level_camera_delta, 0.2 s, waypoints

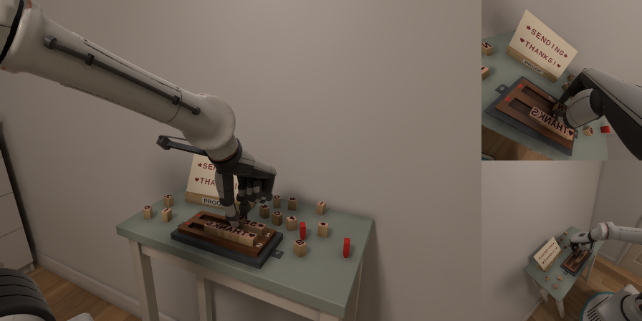R -12 364 637, 1 100 0, 48 -1 88, 6, tips 21 48 177, 22 86 178, 9 64 89, -14 61 79, -31 59 72. Base. Camera 1238, -1 33 94, 100 3 0

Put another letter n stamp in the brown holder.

R501501500500500500499t500499500i500501500m500500500r500500500l501500501 B500500500
